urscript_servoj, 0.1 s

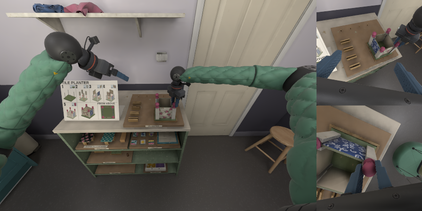R joints 97 53 -100 113 -88 84 124, 719 -243 169, 0 0 -100, -90 -44 0, 26. L joints 64 38 -37 130 -112 89 30, 676 76 411, 53 -53 -66, -69 -72 2, 110. Torso joints 697. Base. Camera 149 -18 619, 78 -15 -61, -19 -98 0
servoj([1.6936, 0.9220, -1.7494, 1.9688, -1.5378, 1.4658, 2.1578]) # right
rq_move(196) # right
servoj([1.1175, 0.6717, -0.6542, 2.2622, -1.9577, 1.5455, 0.5278]) # left
rq_move(0) # left
set_torso([0.697])
set_base([0.000, 0.000, 0.0000])

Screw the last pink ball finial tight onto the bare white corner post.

servoj([1.6923, 0.9215, -1.7492, 1.9676, -1.5380, 1.4644, 2.1771]) # right
rq_move(255) # right
set_base([0.000, 0.000, 0.0003])
